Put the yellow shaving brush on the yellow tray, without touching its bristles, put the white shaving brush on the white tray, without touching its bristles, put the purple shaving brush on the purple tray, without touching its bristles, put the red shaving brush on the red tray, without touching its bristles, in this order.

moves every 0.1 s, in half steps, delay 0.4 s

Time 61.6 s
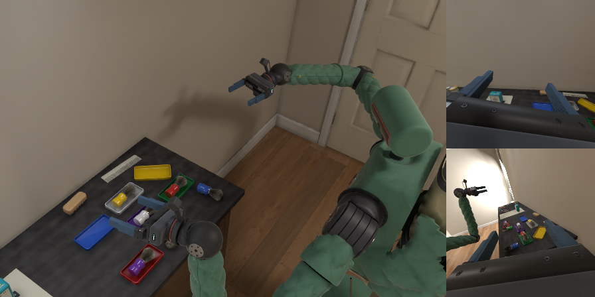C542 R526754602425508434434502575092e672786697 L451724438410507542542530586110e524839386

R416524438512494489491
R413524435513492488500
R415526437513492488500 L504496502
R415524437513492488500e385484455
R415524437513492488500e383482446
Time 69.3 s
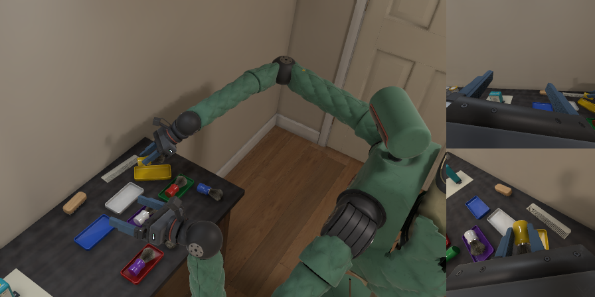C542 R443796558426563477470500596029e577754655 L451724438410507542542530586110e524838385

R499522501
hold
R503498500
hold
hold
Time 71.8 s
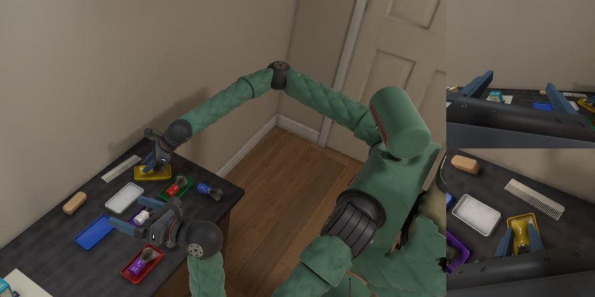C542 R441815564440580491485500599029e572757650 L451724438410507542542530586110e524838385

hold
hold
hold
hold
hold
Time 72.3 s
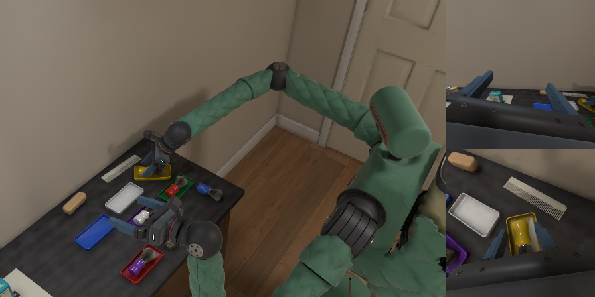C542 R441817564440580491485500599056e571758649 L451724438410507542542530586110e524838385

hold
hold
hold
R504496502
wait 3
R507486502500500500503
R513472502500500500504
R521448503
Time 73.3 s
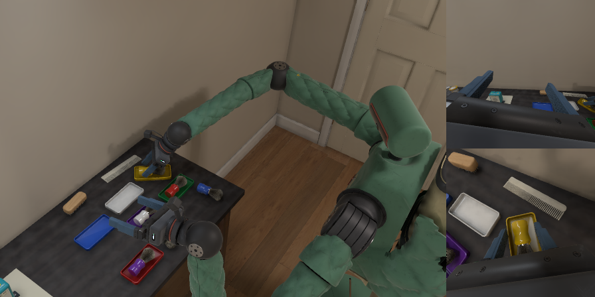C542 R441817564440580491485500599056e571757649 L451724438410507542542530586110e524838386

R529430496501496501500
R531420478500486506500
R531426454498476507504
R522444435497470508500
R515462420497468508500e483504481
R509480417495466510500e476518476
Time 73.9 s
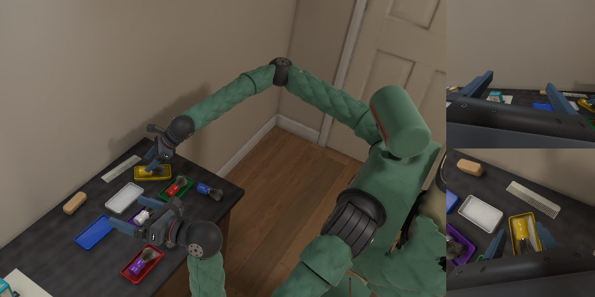C542 R445808564440579491484500599060e574752652 L451724438410507542542530586110e524838386

R508484418495466510500e475528474
R508492418494466511500e475536474
R506496420494466511503
R505496418492466509500
R505502415493466507500
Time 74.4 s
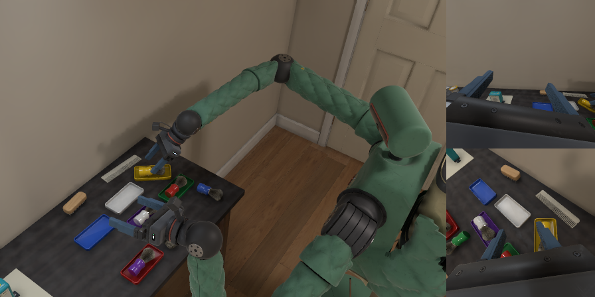C542 R449796547439575473459500591064e573750651 L450724438410507542542530586110e524838386

R504506417493468507500
R503510425493472507500
R501516441494478505500
R500522457496486504500
R500520476497492503500
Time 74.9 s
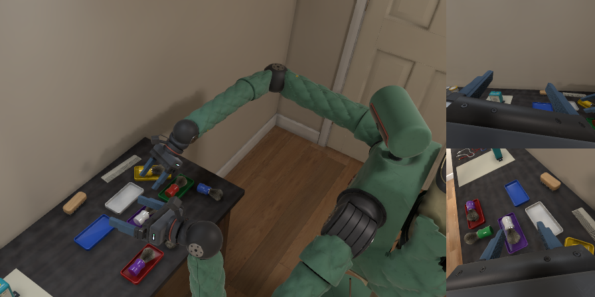C542 R450795526445568451434500575067e567758644 L451724438410507542542530586110e524838385

R499512490500494503500
R500506497
hold
hold
hold
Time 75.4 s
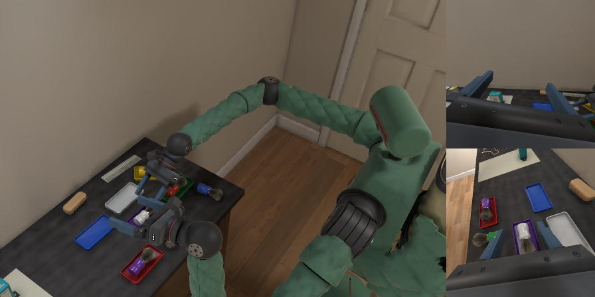C542 R450801511452564440422500562067e562768637 L450724438410507542542530586110e524838386

R500508497
R496520493
R492540485
R488552481499498499500
R490552482
R492542485
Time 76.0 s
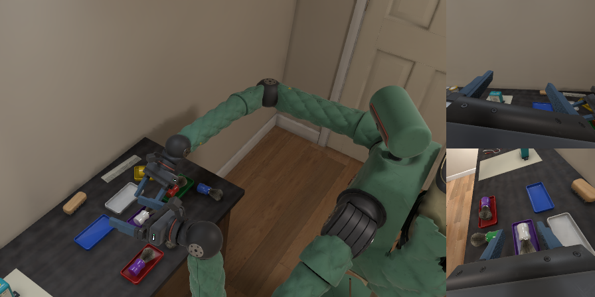C542 R449803511453564439421499561067e562770637 L451724438410507542542530586110e524838385

R495526491
R499516496e492512485
Re495510488
hold
hold
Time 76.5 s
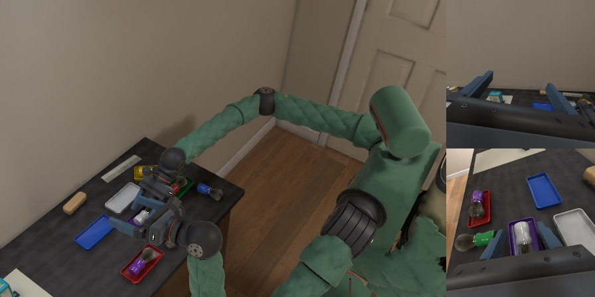C542 R446815506454564438420501560067e559778632 L450724438410507542542530586110e524838385

R503498500501500501460
R503496500501500501460
R503496500500500500460
R503496500499500501460
R503496500499500501469
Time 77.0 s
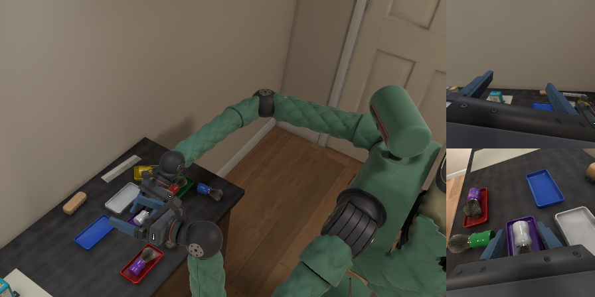C542 R445817506454564438420501560067e559779631 L451724438410507542542530586110e524838386

hold
hold
hold
R504484502
R505466503
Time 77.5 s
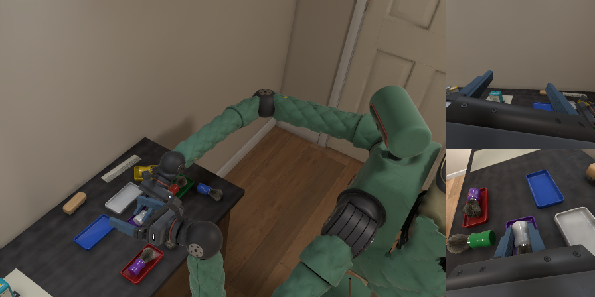C542 R445817506453563438420500560030e559779631 L451724438410507542542530586110e524838386

R504438507
R499418514
R484418533500498500500
R467430550500494500500
R448454568500494500500
R436480575500494500500
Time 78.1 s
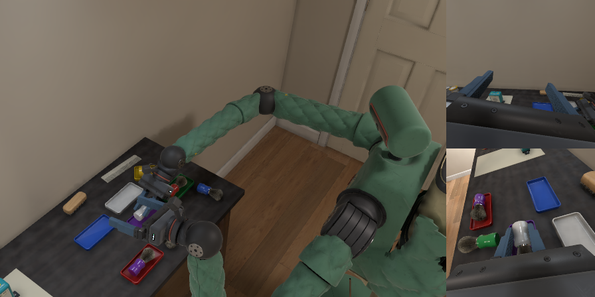C542 R446809507453563438420500560030e559776632 L451724438410507542542530586110e524838386

R436508570500494500500
R444528555500496500500
R460538533501498501500
R480542510501498501500
R492532499
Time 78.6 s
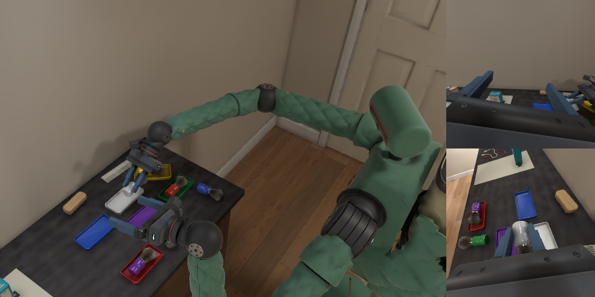C542 R433798522457564436417500556030e559773632 L450724438410507542542530586110e524838386

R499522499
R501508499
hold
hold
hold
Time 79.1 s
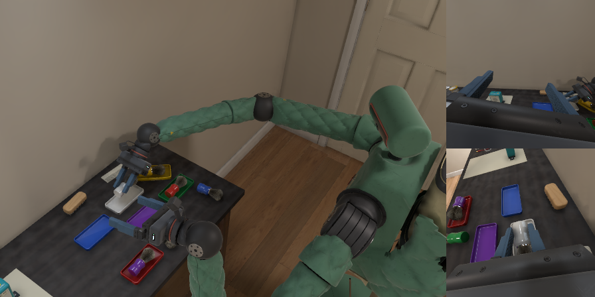C542 R425807528458564435416500554030e557781628 L451724438410507542542530586110e524838386

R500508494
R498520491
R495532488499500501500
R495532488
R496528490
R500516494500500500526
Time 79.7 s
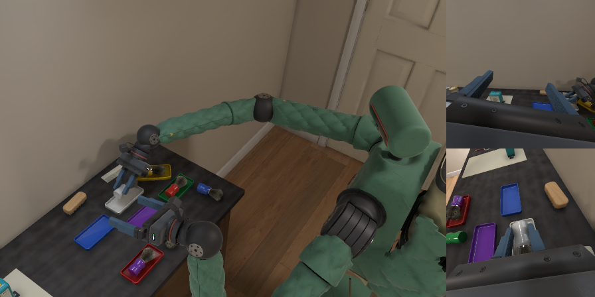C542 R425809527458564435416500554030e557782627 L451724438410507542542530586110e524838386

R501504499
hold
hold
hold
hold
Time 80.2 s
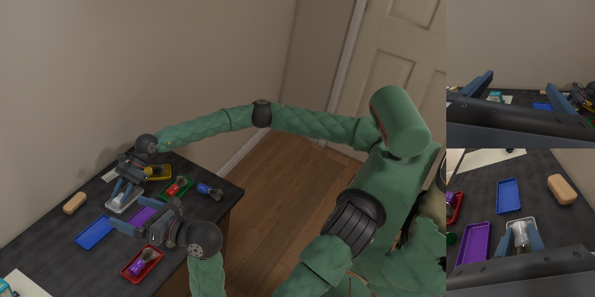C542 R423817524458563435416500554030e556787624 L450724438410507542542530586110e524838386

R505486503
R508470509500500500504
R515444516
R520426520500500500506
R529418506
R535418482
R540434451
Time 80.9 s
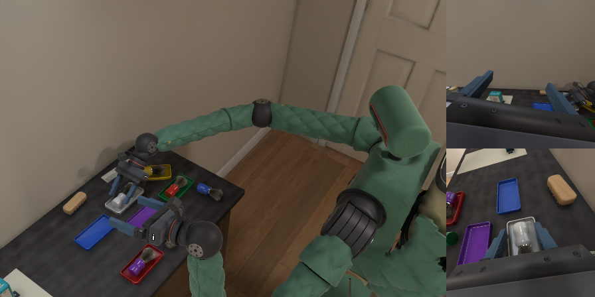C542 R424815525458563435416500554056e557786625 L450724438410507542542530586110e524838386

R544454423500500500504
R546476404e482476468
R543486401e480480462
R540494400e475482453
R540498403e475490450 Le496506498
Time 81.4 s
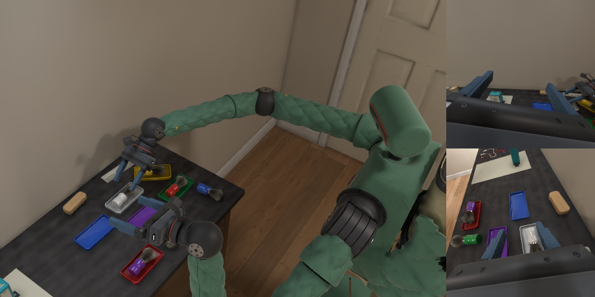C542 R431797523458563435416500554062e558775630 L451724438410507542542530586110e524838385

R540494398
R543496398
R539498402
R539502399
R533510407
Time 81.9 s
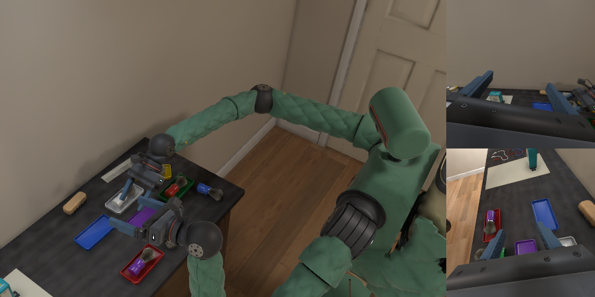C542 R441794498458563435416500554066e554767622 L450724438410507542542530586110e523838385

R528516420
R518524439
R510528457
R503522479
R502514490
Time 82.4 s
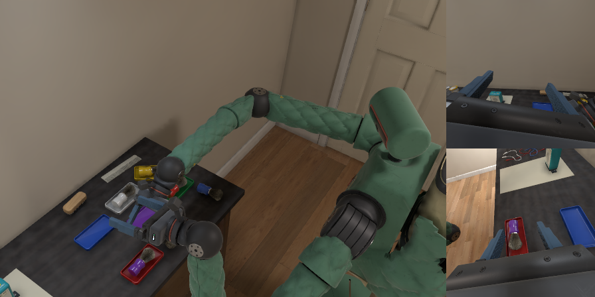C542 R450795471458563435416500554066e548763609 L451724438410507542542530586110e523838385

R500506497
hold
R503498500
hold
hold
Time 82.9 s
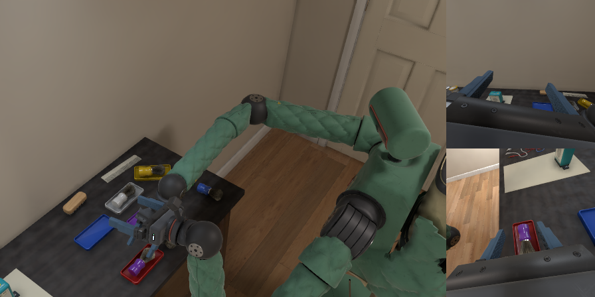C542 R451802461458563435416500554066e546765602 L450724438410507542542530586110e523838385

hold
R500506497
R499520493
R495538488
R492550485
R493550483501502501500
R495538486
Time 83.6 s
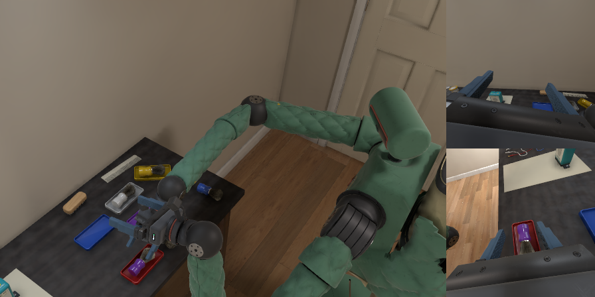C542 R451804460458563435416500554066e546766601 L451724438410507542542530586110e523838385

R498526491
R499514496
R501502499
R503498500
R503496500500500500460
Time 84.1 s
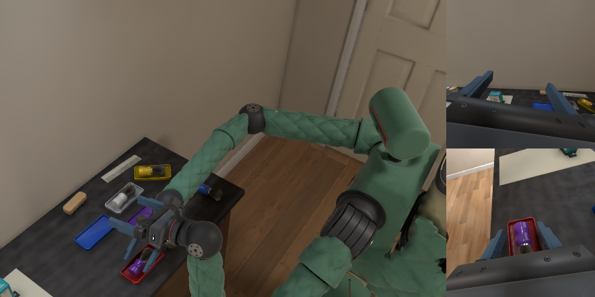C542 R449816457458564436416500555066e544772596 L450724438410507542542530586110e523838385

R503496500500500500460
R503496500500500500460
R503496500500500500460
R503496500500500500490
R503496500500500500490
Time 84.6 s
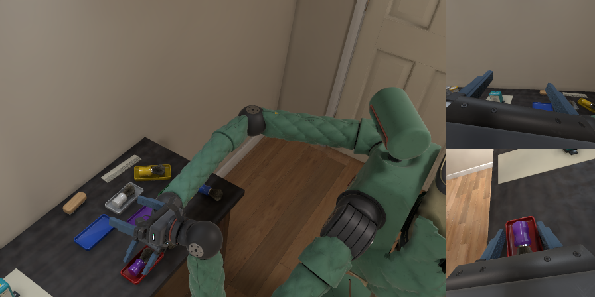C542 R448817456458564436416500555056e544773595 L451724438410507542542530586110e523838385

R503496500500500500490
hold
hold
hold
hold
hold
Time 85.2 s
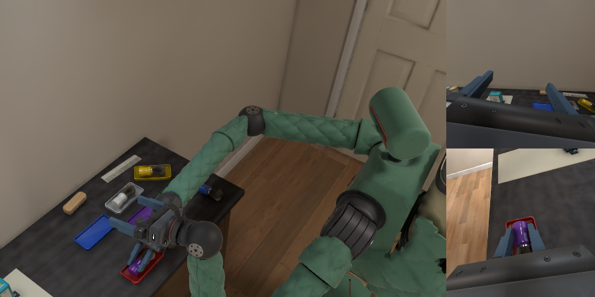C542 R448817456458564435416500555031e544773595 L451724438410507542542530586110e523838385

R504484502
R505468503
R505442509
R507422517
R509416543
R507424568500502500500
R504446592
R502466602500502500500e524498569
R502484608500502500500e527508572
